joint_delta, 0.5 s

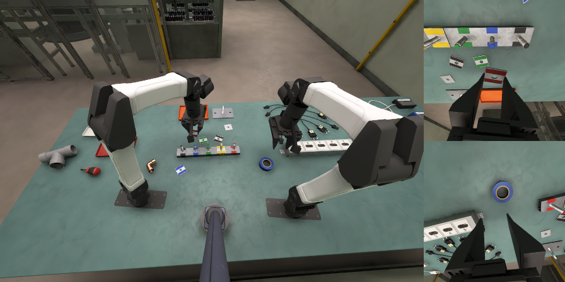R joints 11 -4 108 76 90 9, 266 -251 922, 0 1 -100, -5 100 1, 49. L joints 35 14 92 66 98 29, 335 115 904, 20 4 -98, 8 99 6, 39. Camera -88 5 1435, 58 4 -81, 6 -100 0

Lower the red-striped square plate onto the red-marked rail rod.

R500500500500500500499 L654663276591533720490
